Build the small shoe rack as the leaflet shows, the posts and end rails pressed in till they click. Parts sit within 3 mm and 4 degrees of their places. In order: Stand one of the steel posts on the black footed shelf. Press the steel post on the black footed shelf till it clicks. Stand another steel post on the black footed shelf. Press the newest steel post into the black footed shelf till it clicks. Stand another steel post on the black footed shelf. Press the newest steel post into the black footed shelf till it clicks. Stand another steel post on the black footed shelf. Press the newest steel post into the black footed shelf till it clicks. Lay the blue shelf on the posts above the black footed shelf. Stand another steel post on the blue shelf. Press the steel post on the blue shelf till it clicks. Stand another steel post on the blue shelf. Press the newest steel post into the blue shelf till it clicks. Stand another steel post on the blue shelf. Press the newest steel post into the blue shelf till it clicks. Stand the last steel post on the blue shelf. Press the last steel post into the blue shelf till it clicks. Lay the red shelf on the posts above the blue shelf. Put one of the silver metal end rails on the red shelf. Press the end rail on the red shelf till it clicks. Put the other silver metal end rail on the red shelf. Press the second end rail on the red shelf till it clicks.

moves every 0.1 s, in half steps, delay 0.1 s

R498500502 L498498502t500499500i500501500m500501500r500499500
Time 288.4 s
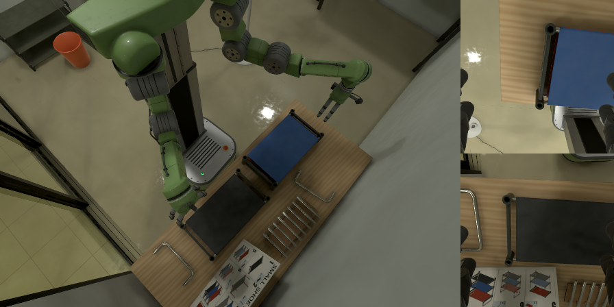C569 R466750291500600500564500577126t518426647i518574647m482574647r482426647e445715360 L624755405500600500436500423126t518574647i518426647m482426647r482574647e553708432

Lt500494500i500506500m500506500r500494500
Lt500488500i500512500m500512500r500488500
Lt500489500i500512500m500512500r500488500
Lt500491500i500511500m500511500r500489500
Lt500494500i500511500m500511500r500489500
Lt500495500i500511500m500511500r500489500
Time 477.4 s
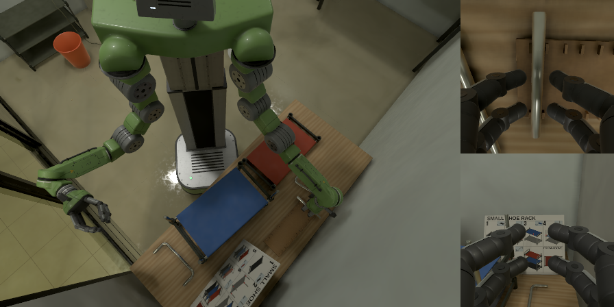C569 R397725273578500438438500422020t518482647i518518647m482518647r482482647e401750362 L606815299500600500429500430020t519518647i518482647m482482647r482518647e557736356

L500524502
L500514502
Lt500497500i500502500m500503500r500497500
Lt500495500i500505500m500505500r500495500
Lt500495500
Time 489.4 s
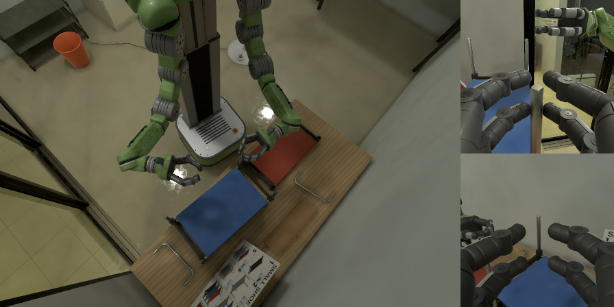C569 R476725317598500482482500402020t518482647i518518647m482518647r482482647e437750397 L520742342418500443443501582010t518512646i518486646m482486647r482513647e543742449

Lt500495500i500504500m500500499r500500499
Lt500495500i500504500
Li500504500
Li500505500
Lt500498499i500503499m500503499r500497499
Lt500493497i500510495m500511496r500489496
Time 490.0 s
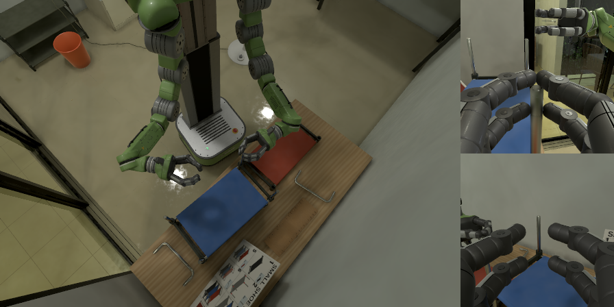C569 R476725317598500482482500402020t518482647i518518647m482518647r482482647e437750397 L520742342418500443443501582000t518506647i518492647m482486647r482513647e543742449

L501502504t500497498i500504497m500505498r500494498
L499514506
L499530508
L497540508t500491496i500513495m500513495r500487495
L497548508t499485492i500522488m500522489r500478489
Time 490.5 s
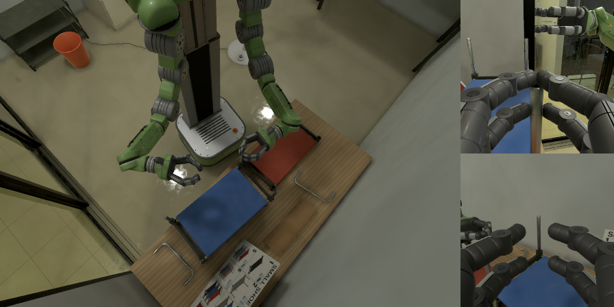C569 R476725317598500482482500402020t518482647i518518647m482518647r482482647e437750397 L520743342418499443443501582000t519505646i518492646m482487646r482512646e543743449

L499548508t499483490i500526485m500525487r500476487
L501548508t498484491i500526485
hold
L503544506
L503530505
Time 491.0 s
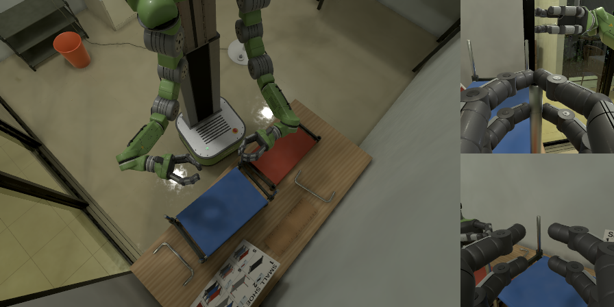C569 R476725318598500482482500402020t518482647i518518647m482518647r482482647e437750397 L519744342418497443443503582000t520502645i518491647m482488646r482510645e543743449

L504514503
L504498503t498486492
L506488503
L506486503
L503486505t499489494i500522489m500520491r500481491
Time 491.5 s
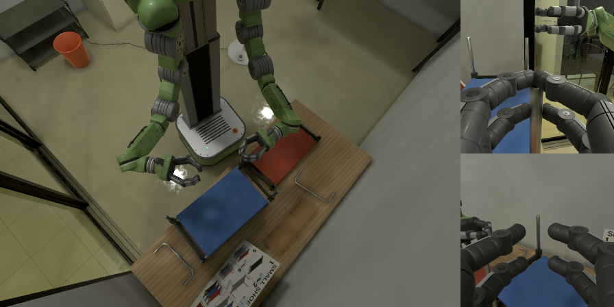C569 R476726317598500482482500402020t518482647i518518647m482518647r482482647e437750397 L520743341418500443443500582000t519502645i518492646m482488646r482510645e543743449

Lt499490495i500519490m500518492r500483492
Lt499488493i500522488m500521490r500481490
Lt499487493i500524487m500523489r500478489
Lt499486492i500525486m500524488r500477488
L501500504
L501506504t499490495i500520490m500518492r500482492
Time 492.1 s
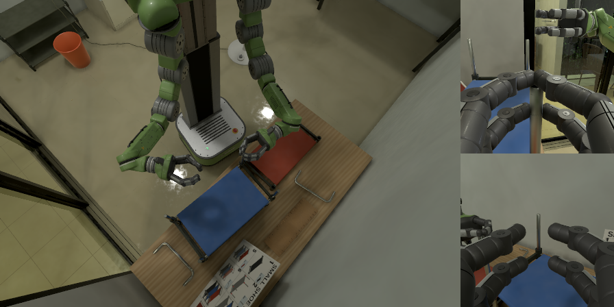C569 R476725317598500482482500402020t518482647i518518647m482518647r482482647e437750397 L520742341418500443443500582000t519502645i518492646m482489646r482510645e543742449

L501510504t499492496i500517492m500515493r500486493
Lt499500499i500508496m500508497r500493497
Lt500511501i500496500m500493502r500508502
Lt500515501i500490501m500488503r500513503
Li500489501
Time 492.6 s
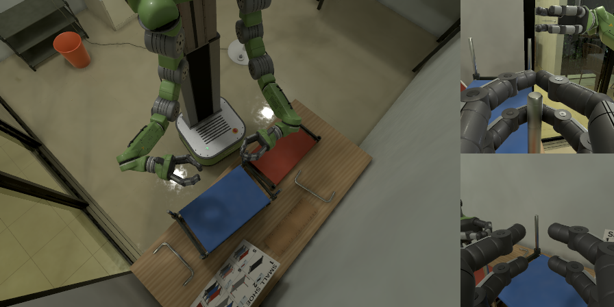C569 R476725317598500482482500402020t518482647i518518647m482518647r482482647e437750397 L520743342418500443443501582000t519504645i518492646m482493644r482506644e543743449

hold
hold
hold
L509496509
L529488522
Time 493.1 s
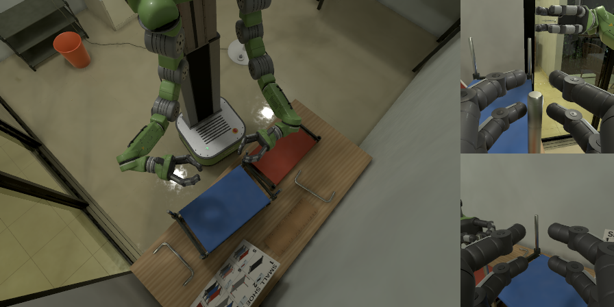C569 R476725317598500482482500402020t518482647i518518647m482518647r482482647e437750397 L520743342418500443443501582020t519518646i518482647m482482647r482518646e543743449

L549490537499504494500t500497500i500504500m500503500r500497500
L564510545494510483500t500496499i500507498m500507498r500494498
L570532550492514473500t500499500i500501500m500502500r500499500
L570546548491518466500t500497500i500504499m500505499r500496499
L568550548491518464500t500491497i500512495m500513495r500488495
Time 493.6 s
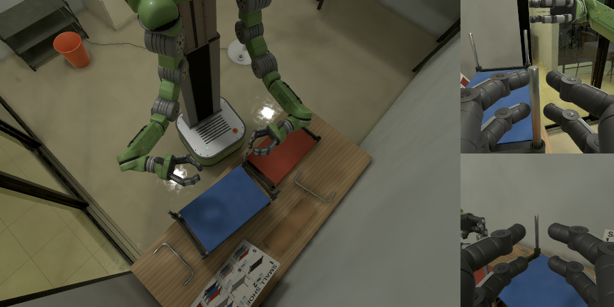C569 R476725317598500482482500402020t518482647i518518647m482518647r482482647e437750397 L533745350415507448448509585013t519515646i518486646m482486646r482514646e548742451

L566550547491518464500t499500500i500501500m500501500r500499500
L566550549491520464500t500502501i500496502m500496502r500504502
L568550550491520464500t500505502i500493503m500492503r500507503
L568550550491518464500
L568550550491518464500
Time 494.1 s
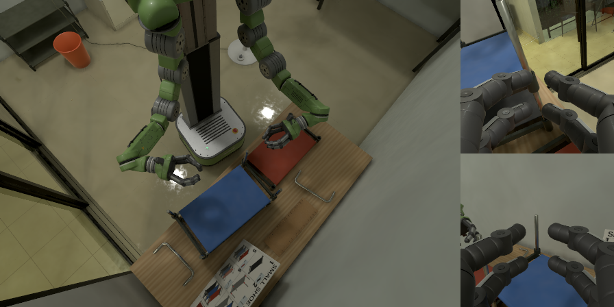C569 R476725317598500482482500402020t518482647i518518647m482518647r482482647e437750397 L550759363413530460469529590012t518514646i518486646m482487646r482514646e557739449

L568548552491518464500
L568548552491520464500
L568548552491520462500
L568548552491518464500
L568548552491518464500
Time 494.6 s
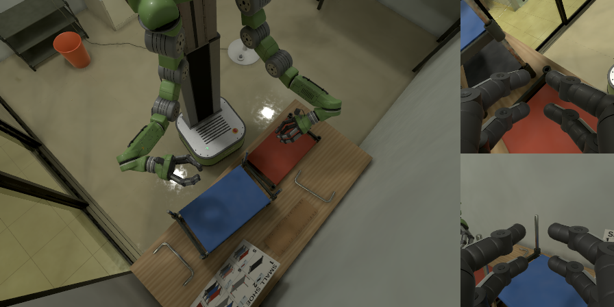C569 R476725317598500482482500402020t518482647i518518647m482518647r482482647e437750397 L568773376421554470496543590013t518515647i518485646m482485647r482515646e563737450

L567546554491518464500
L565546553491518464500
L566546551491518464500
L564546549491518464500
L564546549491516464500
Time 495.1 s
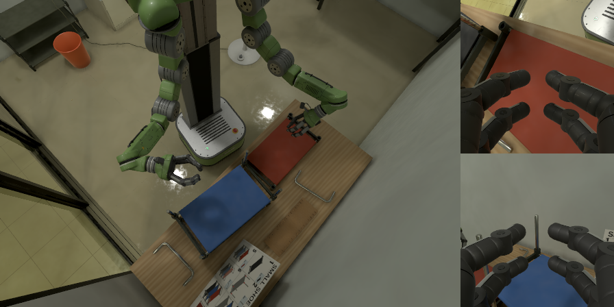C569 R476725317598500482482500402020t518482647i518518647m482518647r482482647e437750397 L586787390437574476524548584013t518515647i518485646m482485647r482515646e566741454

L564546549491516464500
L564546549491518464500
L562546549491518464500
L560546549491518464500
L556542544492516467500
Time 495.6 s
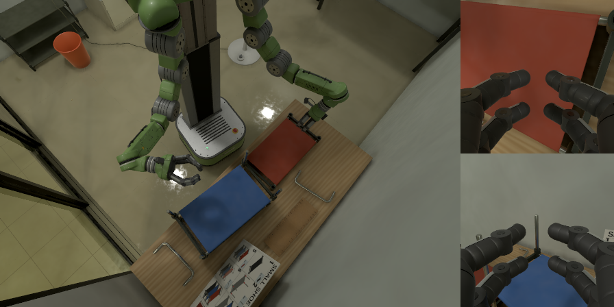C569 R476725317598500482482500402020t518482647i518518647m482518647r482482647e437750397 L604800403459588477551543574013t518515647i518485646m482485647r482515646e566748460

L545532537494512471500
L531522524495508479500
L514510512
L503502505
hold
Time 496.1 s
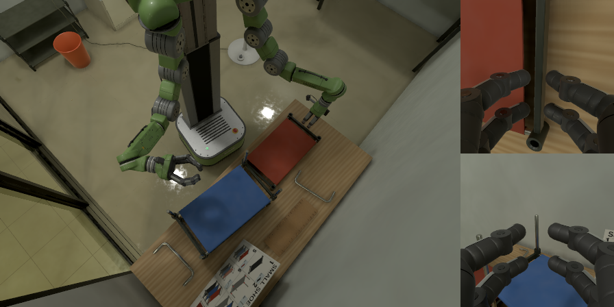C569 R476725317598500482482500402020t518482647i518518647m482518647r482482647e437750397 L615808411476594476567534566013t518515647i518485646m482485647r482515646e564753465

hold
L500498500
L500500500
L494512497
L487528494
L487536494
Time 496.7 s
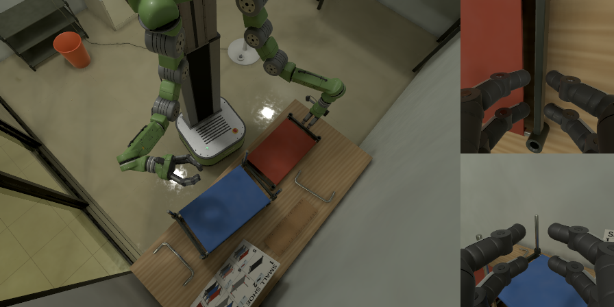C569 R476725317598500482482500402020t518482647i518518647m482518647r482482647e437750397 L614809410476594476566534567013t518515647i518485646m482485647r482515646e563753464

L490532497
L496528499
L498528500
L498520500
hold
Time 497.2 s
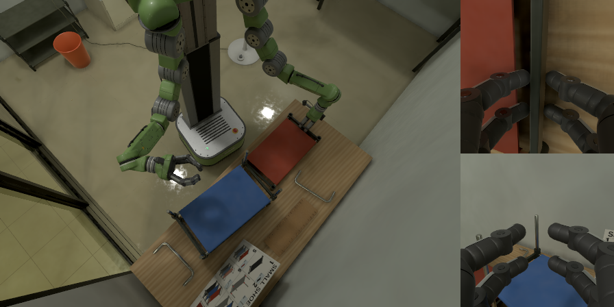C569 R476725317598500482482500402020t518482647i518518647m482518647r482482647e437750397 L613818409476594476566534567013t518515647i518485646m482486647r482515646e562754464

hold
Lt500498500r500499500
Lt500495500r500496500
hold
Lt500495500r500495500
Lt500495500r500495500
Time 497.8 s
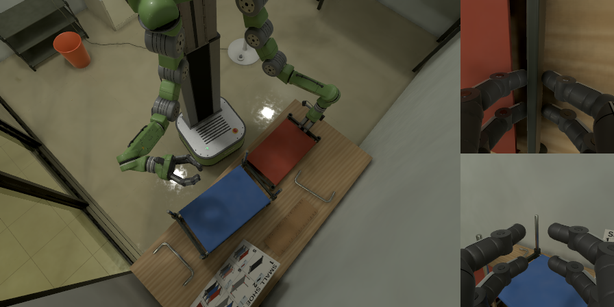C569 R476725317598500482482500402020t518482647i518518647m482518647r482482647e437750397 L613818409476594476566534567010t518511647i518485647m482485647r482512646e562754464

Lt500501500r500495500
Lt500496498i500507498m500507498r500494498
Lt500480489i500530484m500530484r500474484
Lt500467478i500546467m500546467r500457465
Lt500463471i500551457m500551456r500452454
Lt500464473m500550457r500453457
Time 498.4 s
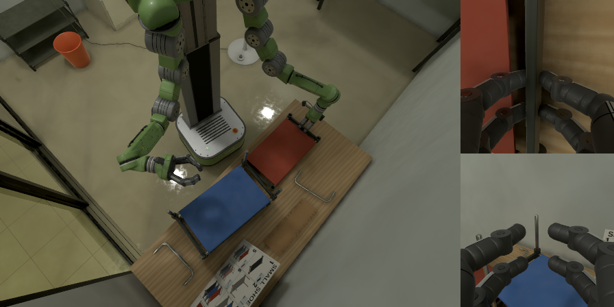C569 R476725317598500482482500402020t518482647i518518647m482518647r482482647e437750397 L613818409476594476566534567005t518507646i518486646m482486646r482508646e562755464

Lr500454458
Lt500466474r500455459
hold
L500496502
L500490502
L500482502
L500472502
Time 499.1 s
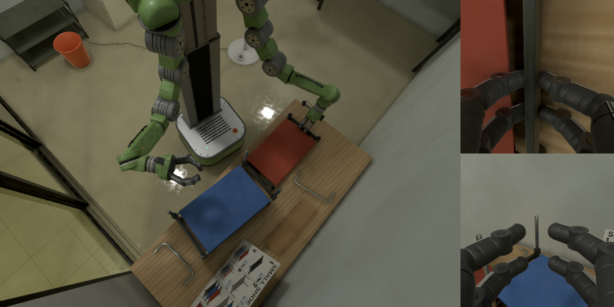C569 R476725317598500482482500402020t518482647i518518647m482518647r482482647e437750397 L613818409476594476567533567003t519506644i518486646m482487646r482506644e562754464

L498462502
L500448502
L500436502
L500428502t500467476i500551456m500551456r500455461
L500428500
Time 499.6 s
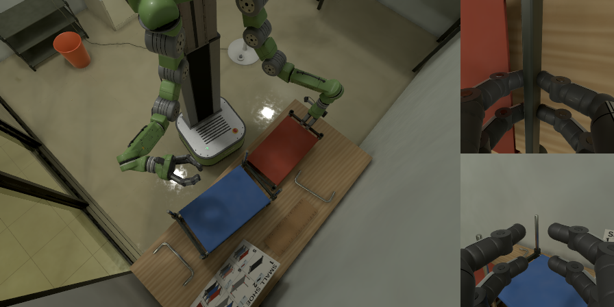C569 R476725317598500482482500402020t518482647i518518647m482518647r482482647e437750397 L613807409477594477567533567003t519505644i518485646m482486646r482506644e562753464

L500438500i500552454m500552455r500456463
L500452502497500504500
L500472502
hold
hold
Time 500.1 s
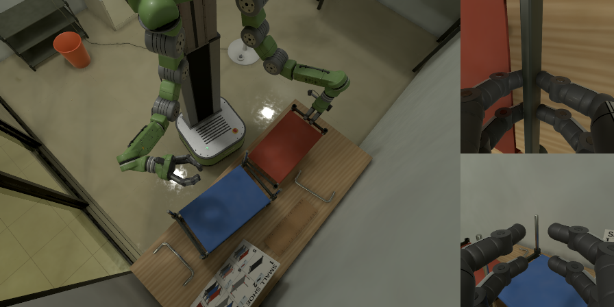C569 R476725317598500482482500402020t518482647i518518647m482518647r482482647e437750397 L613793409477594477567533567003t519505644i518485646m482486646r482505644e563750464

hold
R476492485500504502500t500496500i500504500m500504500r500495500 L504480499489500507500
R452484465501508504500t500490500i500510500m500510500r500490500 L509458493480500511500t500468477m500552454r500456464
R432476450503510506500t500485500i500515500m500515500r500485500 L516434488472500514500
R423474443503512508500t500484500i500516500m500516500r500483500 L520420485465500517500
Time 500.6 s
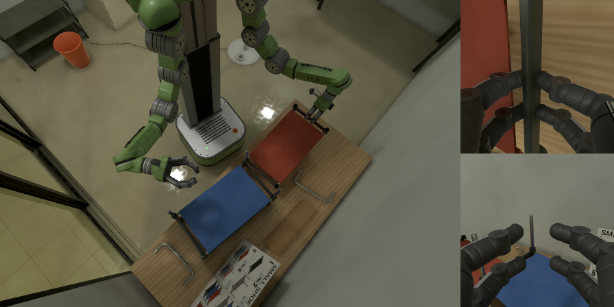C569 R473724315598501481481500402024t518480647i518520647m482520647r482480647e435748394 L613791408475593473566537566003t519505644i518485647m482486647r482505643e565748464

R420472438503514510500r500488500 L521406483463502519500
R422474439503514510500 L517398478465502519500t500469478m500552452r500457465
R420474438503514508500i500503500 L512392473469502518500
R422474439503514508500 L502392470476502515500i500552452
R421472441503514508500 L494392467480502511500e522456487
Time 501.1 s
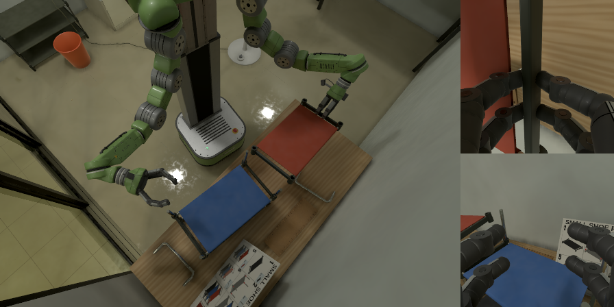C569 R451718297595510470470501405059t518462647i518537647m482537647r482463647e424737381 L618765401462576448559564550003t519505644i518485647m482486646r482505643e574738464

R423474443503514508500e477464477 L487394466485502508500e516452484
R434478453501512508500e464452465 L473400458489504507500e509450477
R451484463501508508500e483470479 L461410448493504505500e500456472
R474490480501506504500 L448424438t500469479r500457467
R493498495 L434442434500502502500
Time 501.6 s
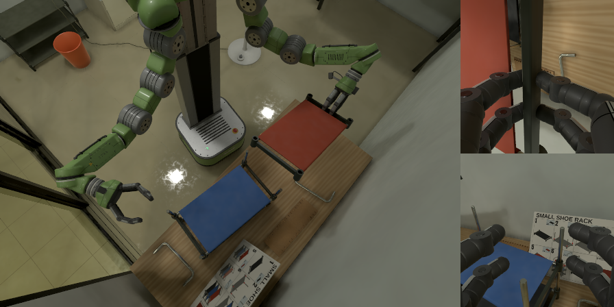C569 R434712282591517461461500408060t518462647i518538647m482537647r482462647e414724371 L613738390457568442557571541003t519505644i518485647m482486646r482505643e577725460

L425454429502504500500
L421468429504504501500
L419478428506502499500i500553451
L417484430508502497500
L415488430508502497500
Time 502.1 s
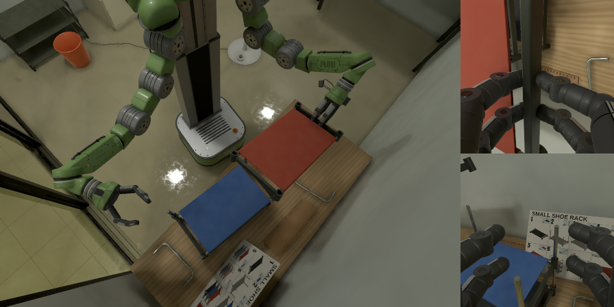C569 R433712281590517460459500409060t518462647i518538647m482537647r482462647e413724370 L596729372456571445558569543003t519505644i518485647m482486647r482505644e571721448

Re500498498 L415488428508502497500e469492443
Re502490498 L415488428508502499500i500552451m500552450r500458467e470492439
L417488430506502499500
L417488432506502497500
L415492432508502497500
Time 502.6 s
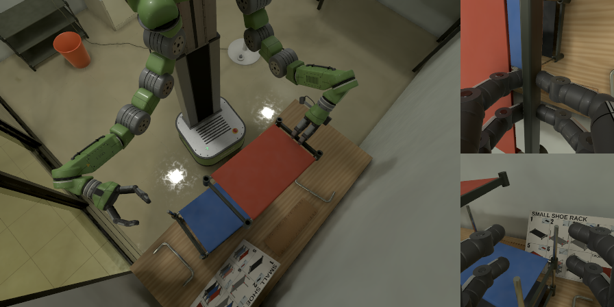C569 R433712281590517460459500409060t518462647i518538647m482537647r482462647e413723370 L573726352458578454562561549003t519505644i518485647m482486646r482506644e562718434

L413494431508502497500
L410498433509502495500t499470480m500552451r500458469
L410504437511500495500
L413510442511500495500
L430516450506500499500
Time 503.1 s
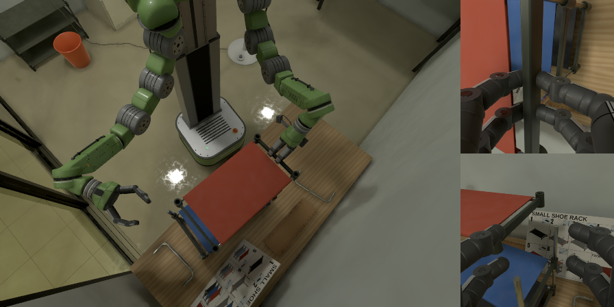C569 R433712281590517460459500409060t518462647i518538647m482537647r482462647e414723371 L548726332462586465566551554003t518505644i518485647m482486646r482506644e551709419

L451518463500500500500t500470480i500552450m500552450
L476512481
hold
hold
hold
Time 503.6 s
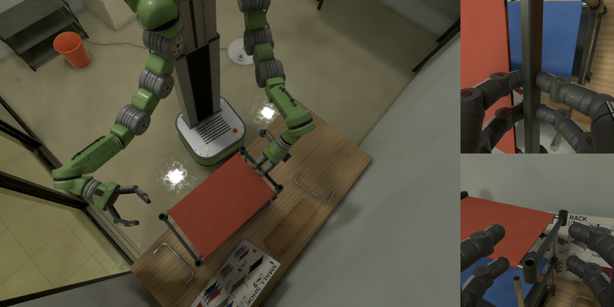C569 R433712281590517460459500409060t518462647i518538647m482537647r482462647e414723371 L536730322464588469568547556003t518505644i518485647m482486646r482506644e544705412

Li500553449r500459470
hold
hold
L501494506
hold
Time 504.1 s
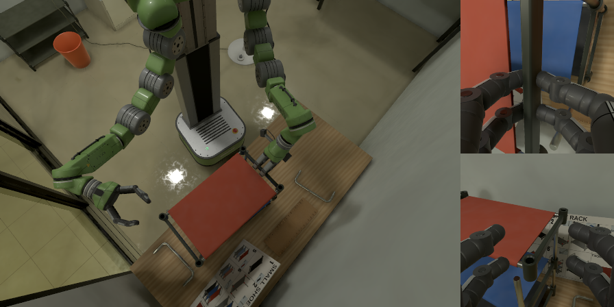C569 R433712281590517460459500409060t518462647i518538647m482537647r482462647e414723371 L537730323464588469568548556003t518505644i518485647m482486646r482506644e545706412

Lt500470481i500552449m500552449
hold
hold
L509500507497502504500
L519502509497506506500i500552448r500459471
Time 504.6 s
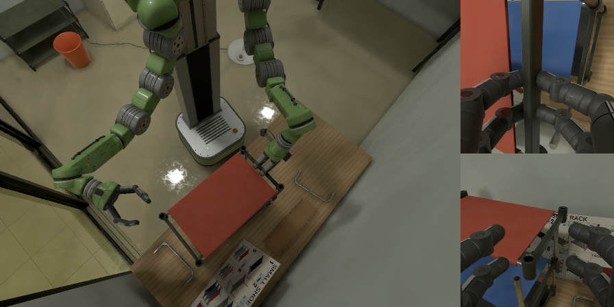C569 R433712281590517460459500409060t518462647i518538647m482537647r482462647e414723371 L537730323464588469568548556004t519505644i518485647m482486646r482506644e545706412

L523502511495506507500
L519500511495506505500
L511500508
Lt500470481i500552447m500552448
hold
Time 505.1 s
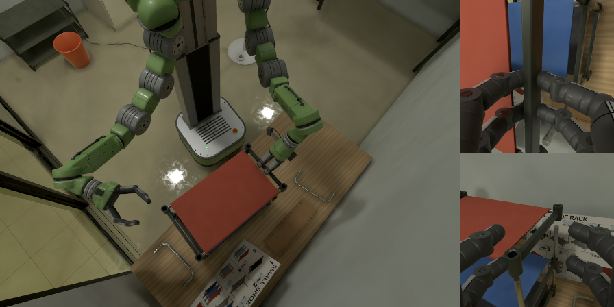C569 R433712281590517460459500409060t518462647i518538647m482537647r482462647e414723371 L541731324461587469569550552004t519505644i518486647m482486646r482506644e548706413

L499496504
hold
L501502506
L501508506498500502500
hold
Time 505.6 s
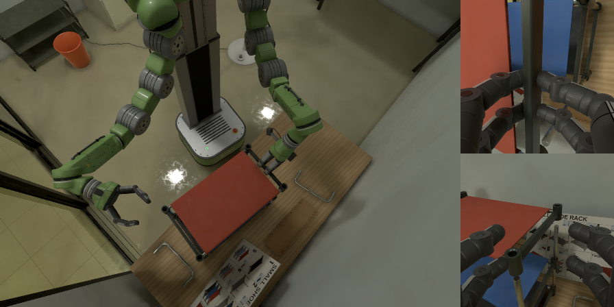C569 R433712281590517460459500409060t518462647i518538647m482537647r482462647e414723371 L541732324461587469569550553004t519506644i518486646m482486646r482506644e548706413

L499502504
L500504502r500459472
L499512504500500502500
L499518504
L501520504
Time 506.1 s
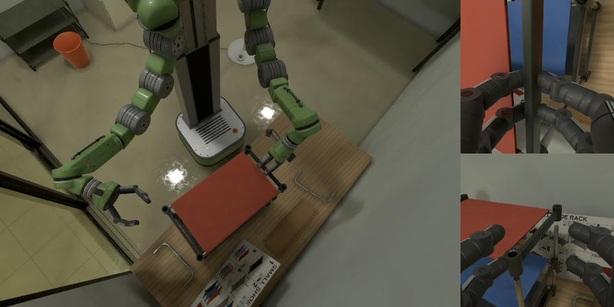C569 R433712281590517460459500409060t518462647i518538647m482537647r482462647e414723371 L541734324461587470569549553004t519506645i518486646m482487646r482507645e547708413

L501518504498500500500e496514497
Re499500496 L499514504500500498500i500552446r500458470e497512494
L499508504
hold
hold
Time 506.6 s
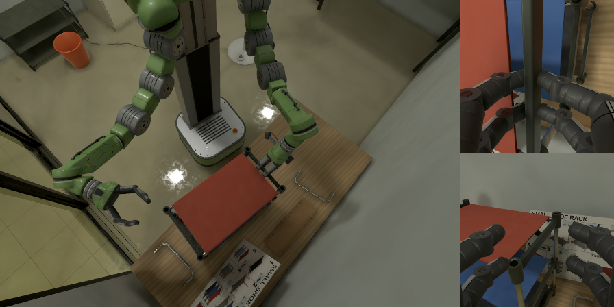C569 R433712281590517460459500409060t518462647i518538647m482537647r482462647e414724371 L541739324463588471570547553003t519506645i518486646m482487646r482507645e547710413

L499502504500500500500
L499500504503500496500
L498500502503500494500
L498498502503500496500
hold
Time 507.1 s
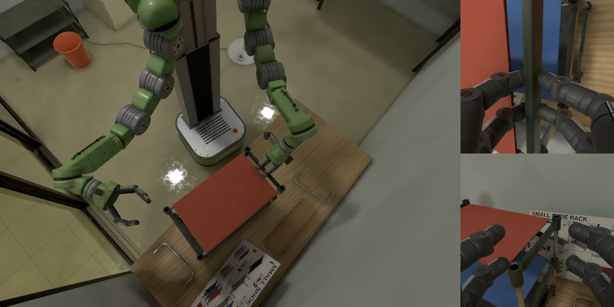C569 R433712281590517460459500409060t518462647i518538647m482537647r482462647e414724370 L541739324466590473572543554003t519506645i518486646m482487646r482507645e546709412

hold
hold
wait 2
L499496504
L501496504500500498500t500477487i500545463m500544464r500466480
Lt500492496i500519491m500518491r500487495
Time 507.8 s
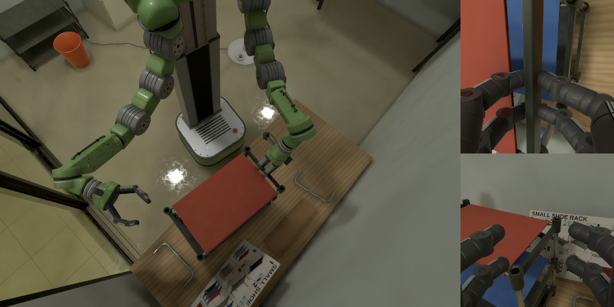C569 R433712281590517460459500409060t518462647i518538647m482537647r482462647e414724370 L541739324467591475572542555003t519506645i518486646m482487646r482507645e546708412

L503496506t500501500i500499500m500500501r500500501
Lt500501500i500499500m500499500r500501500
Lt500502500i500499500m500499500r500501500
Lt500502500i500500499m500499499r500502500
Lt500507500i500496499m500496499r500508500
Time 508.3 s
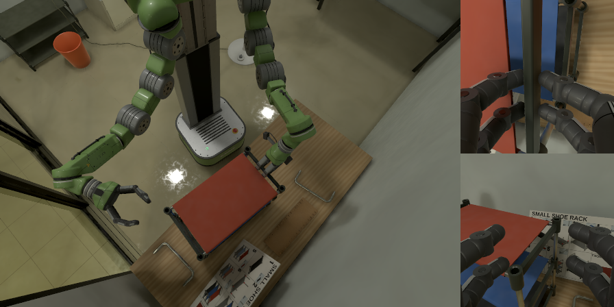C569 R433712281590517460459500409060t518462647i518538647m482537647r482462647e414724371 L541738324468591475573541555010t519509645i518483647m482483647r482509646e545708412

Lt500509501i500494499m500495499r500511500
R501502506t500503500i500497500m500497500r500503500 L501494504t500508501m500495499
R507526521498508498500t500509500i500492500m500492500r500508500 L503474506t500505501i500498500m500498500r500505501
R515556540495516495500t500512500i500488500m500488500r500512500 L505456509i500500501m500501501r500501501
R522578558493524493500t500513500i500488500m500488500r500512500 L514452516500498500500i500502501m500503501
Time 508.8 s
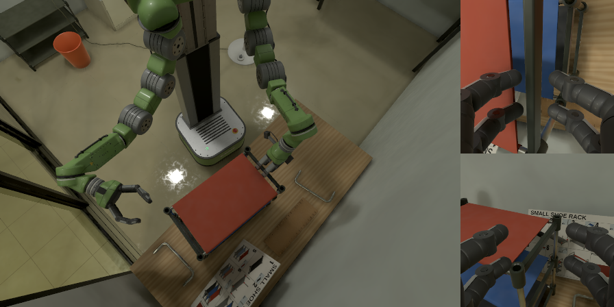C569 R434716283588516456456500410050t518468647i518533647m482533647r482467647e415727373 L541735325468591474573541555025t519518646i518477646m482478646r482519646e546707412

R525586564493526491500t500512500i500488500m500488500r500512500 L526468528502496498500i500504500
R525592566493526489500t500506500i500495500m500495500r500505500 L543508542506492497500i500503500
R525594564493526491500t500504500i500495500m500495500r500505500 L555546552507488495500
R527596564493526491500t500505498i500494498m500494498r500506498 L563568557509488495500
R528592560493526491500t500514495i500481493m500481493r500520493 L565568557509488495500
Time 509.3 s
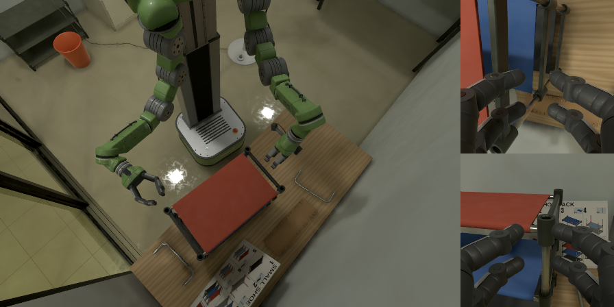C569 R439739299576507436435499424024t518481647i518521647m482521647r482479647e430751400 L551737334472593476570537561022t519519646i518481647m482481647r482519647e549708416

R521578553495522491500t500502499i500497499m500497499r500503499 L565568557509488493500
R517556541495516493500t500496502i500503502m500503502r500497502 L563566559509488493500
R509532523e520506531 L563566559509488493500e515552534
R503512508e509496511 L563568557509488493500
R500500502500500500500t500499500e500494500 L563570557509488493500
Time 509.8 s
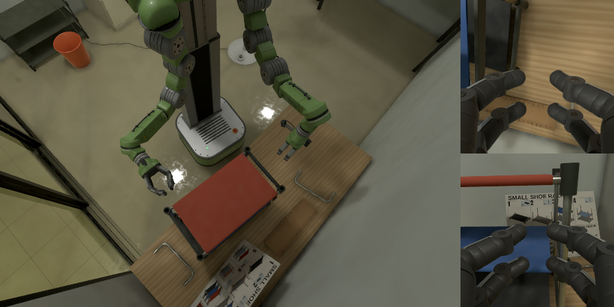C569 R443754308566500425425500434018t518483647i518517646m482516646r482484646e443760421 L567753347479596480565529570022t519519646i518481647m482481647r482519647e553721426

L563568557507488493500
L565568557507488493500
L565566557509488493500
L564566559509488493500
L563566557507488493500
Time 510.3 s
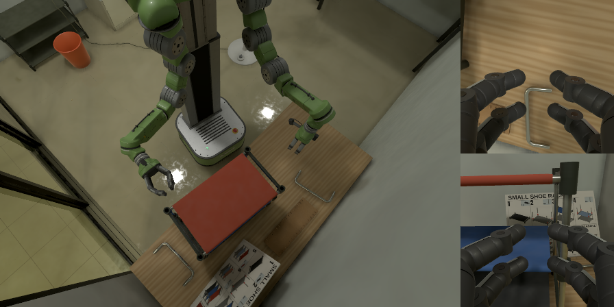C569 R443755308566500425425500434020t518482647i518518647m482518647r482482647e443759421 L585773363487598486557519580022t519519646i518481647m482481647r482519647e556732436

L563568557507488493500
L563568557509488493500
L563568557509488493500
L565566557507488493500
L565566557507488493500
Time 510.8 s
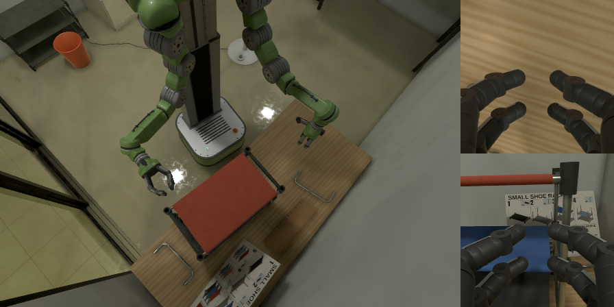C569 R443755308566500425425500434020t518482647i518518647m482518647r482482647e443759421 L602791378493599492549510587022t519519646i518481647m482481647r482519647e560740443

L565566557507488493500
L563566557507488493500
L559564555507488493500
L548552545507490495500
L536538533505494495500
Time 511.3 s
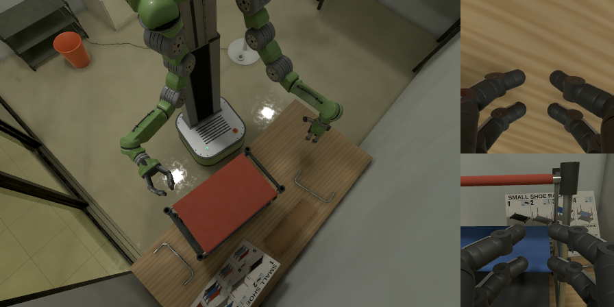C569 R443754308566500425425500434020t518482647i518518647m482518647r482482647e443759421 L619809393498600499540502592022t519519646i518481647m482481647r482519647e565744448

L520520519503496496500
hold
hold
hold
hold
